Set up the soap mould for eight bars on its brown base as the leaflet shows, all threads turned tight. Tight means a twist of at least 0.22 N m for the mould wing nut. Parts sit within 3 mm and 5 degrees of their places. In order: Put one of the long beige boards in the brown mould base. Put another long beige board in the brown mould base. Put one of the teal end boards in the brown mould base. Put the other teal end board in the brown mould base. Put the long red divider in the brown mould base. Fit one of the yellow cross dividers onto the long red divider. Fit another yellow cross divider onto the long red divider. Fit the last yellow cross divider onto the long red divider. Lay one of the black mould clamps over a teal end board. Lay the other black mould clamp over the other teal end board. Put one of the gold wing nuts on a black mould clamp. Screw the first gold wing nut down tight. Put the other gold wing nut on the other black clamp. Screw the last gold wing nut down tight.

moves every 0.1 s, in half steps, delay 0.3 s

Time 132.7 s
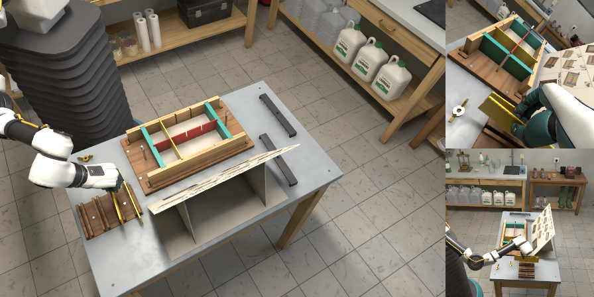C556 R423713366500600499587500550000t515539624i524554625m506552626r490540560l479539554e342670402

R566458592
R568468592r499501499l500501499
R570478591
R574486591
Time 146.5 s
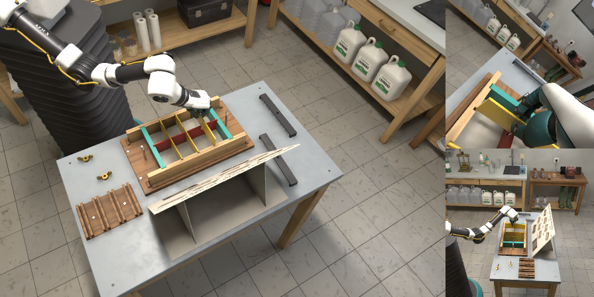C556 R485708431506600501587494549000t515540624i523554625m506554625r490543556l478542550e394682450

R497508506496500497500
hold
R499498503
hold
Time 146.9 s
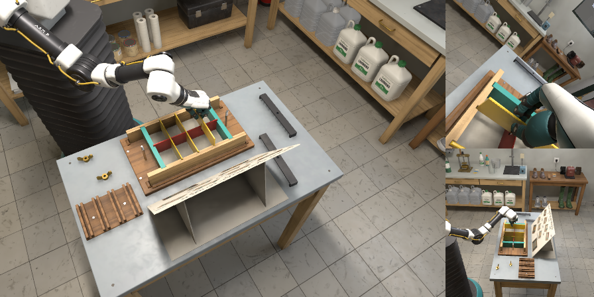C556 R485710432508600497587495549000t515540624i523554626m506554625r490543556l478542550e393684452

hold
R497512504
R497526504
R497536504
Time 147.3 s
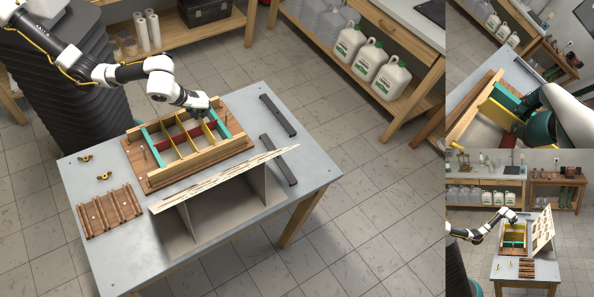C556 R485711432509600496587494549000t515540624i523554626m506554625r490543556l478542550e393685453

R499534503
R497528504
R497520502
hold
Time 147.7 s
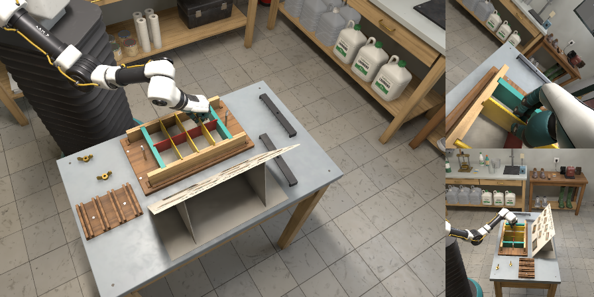C556 R485716432508600496587494549000t515540624i523554626m506554625r490543556l478542550e392686453

R498500501
hold
hold
Rt501507498i500497499m500496498
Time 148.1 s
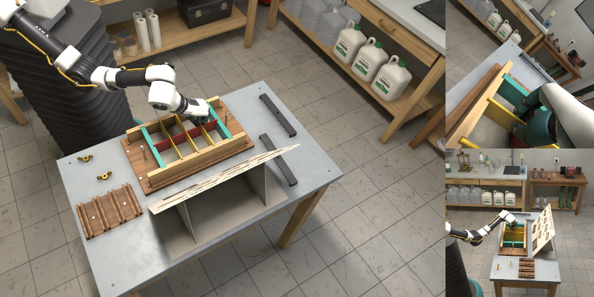C556 R485720432509600496587494549000t515540624i523554626m506554625r490543556l478542550e391687453

Rt499500500i500499500m500499500
Rt500498500i500502500m500502500
Rt500496500i500504500m500504500
Rt500490500i500513500m500511500r500499502l500499501
Rt500481500i499519499m500519500r500496504l501498505
Rt500485500i500516500m500516500r500499505l500498504
Ri500509500m500509500r500499503l501498504
Rr500501505l500499504
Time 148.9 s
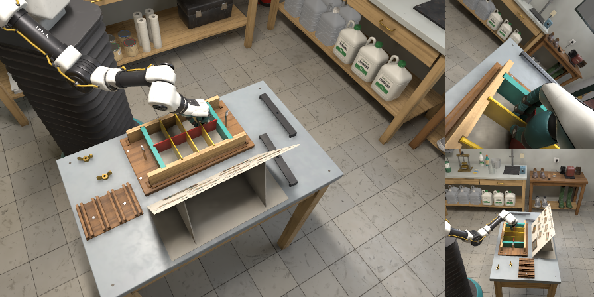C556 R485721432509600496587494549009t515535624i524558626m506559625r490543556l478542551e391687453

hold
Rl500500503
Rr500500502l501500502
hold
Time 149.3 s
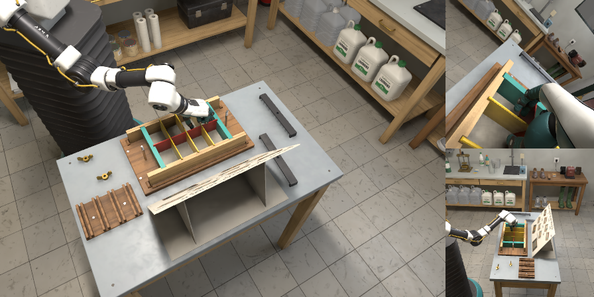C556 R485720432509600496587494549039t515520624i523574626m507574625r490541561l478539556e391687453

hold
R498480505502500503500r500499501
R497452511503500510500
R491434526504500511500
R483432547504500511500
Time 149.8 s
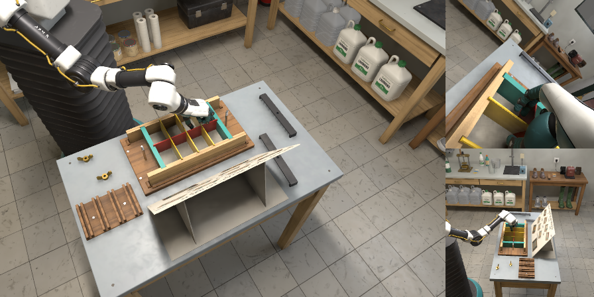C556 R485720432509600496587494549039t514520624i523574626m507574625r490541565l479539559e391687453

R481452548
R489474529
R496492509501500502500
hold
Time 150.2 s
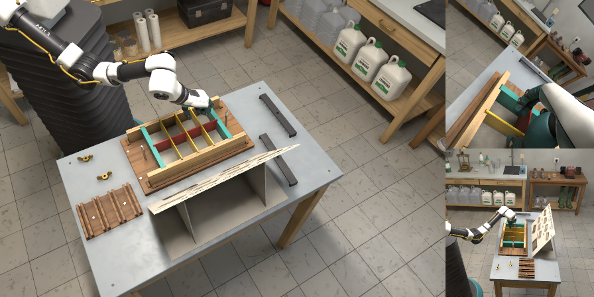C556 R483710437502600499587499549039t514520624i523574626m507574625r490540566l479539559e394684455

hold
hold
R497496504 B503502500
B509506500
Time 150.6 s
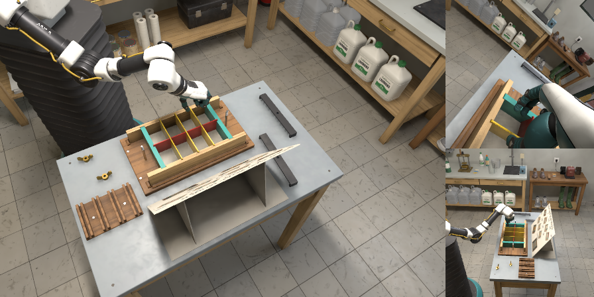C556 R481707440500600500587500549039t514520624i523574626m507574625r490540566l479539559e394685457

B515511500
B521516499
B527520499
B532524499
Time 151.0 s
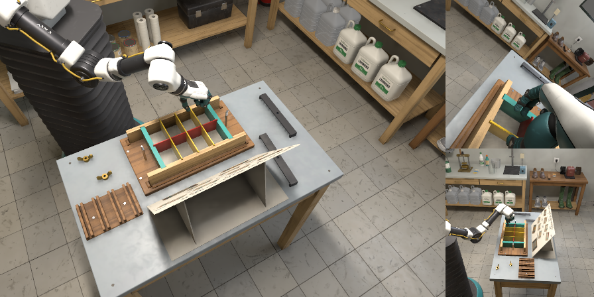C556 R482707440501600500587499549039t514520624i523574626m507574625r490540566l479539559e396685458

B537527499
B540530499
B543532499
B545533499
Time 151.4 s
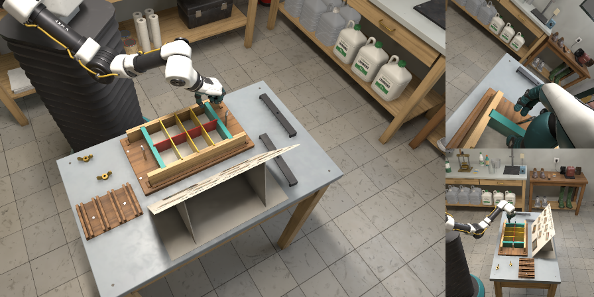C556 R496707445501600500587500549039t514520624i523574626m507574625r490540566l479539559e409684463

B547534499
B547535499
B546534499
B545533499
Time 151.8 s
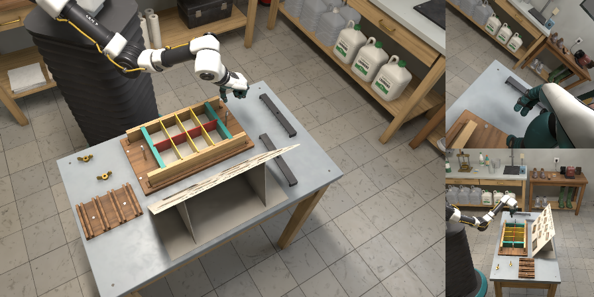C556 R517707453500600500588500548039t514520624i523574626m507574625r490540566l479539559e430684471

B544532499
B540529499
B536527499
B531523499
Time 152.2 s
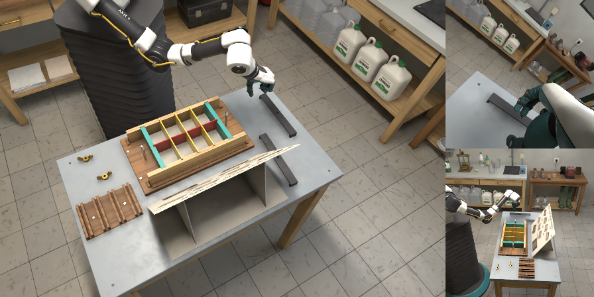C556 R540707461500600500588500548039t514520624i523574626m507574625r490540566l479539559e453685479

B527520499
B521515500
B515511500
B508506500
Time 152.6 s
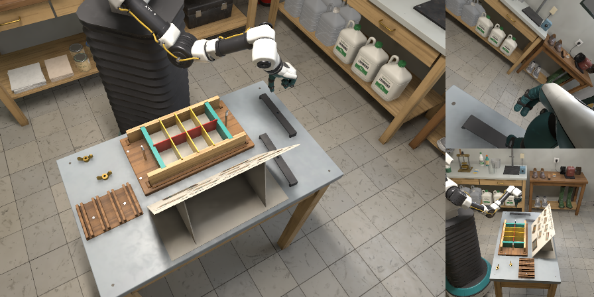C556 R559708467500600500588500548039t514520624i523574626m507574625r490540566l479539559e471685486

hold
hold
hold
hold
